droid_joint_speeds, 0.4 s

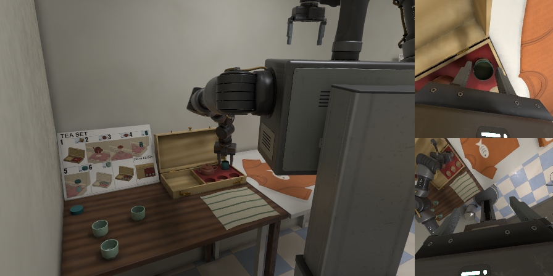R joints 167 -5 -147 82 -24 83 -171, 453 -65 672, 0 0 -100, 0 -100 0, 110. L joints 78 15 -110 55 -48 -5 115, 690 185 65, 29 -9 -95, -30 -95 0, 53. Torso joints 820. Base. Camera -597 385 619, 95 -7 -31, -7 -100 2

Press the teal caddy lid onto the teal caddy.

[0.00, -0.01, 0.00, -0.01, 0.00, 0.00, 0.00, 0.00, 0.23, 0.34, 0.08, 0.62, -0.24, -0.22, 0.42, 0.51, 0.000, 0.000, 0.000, 0.000]
